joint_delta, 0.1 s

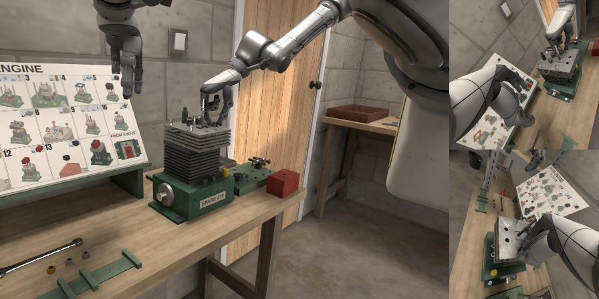R joints 107 57 -117 119 69 -20 42, 610 -70 255, 0 0 -100, 55 84 0, 2, tips 17 38 134, 17 65 135, 7 47 74, -11 44 65. L joints 123 76 -124 129 76 -30 49, 594 194 353, 0 0 -100, -81 58 0, 66, tips 12 -10 134, 26 -92 135, 7 -92 135, -11 -44 71. Torso joints 690. Base. Camera 42 512 422, 64 -71 -29, -73 -68 6

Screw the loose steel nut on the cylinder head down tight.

R420515597532359343719498t500504499i500497499m500500498r500501499 L500499500500501500500501t500500500i500500500m500500500r500500500 B500500500
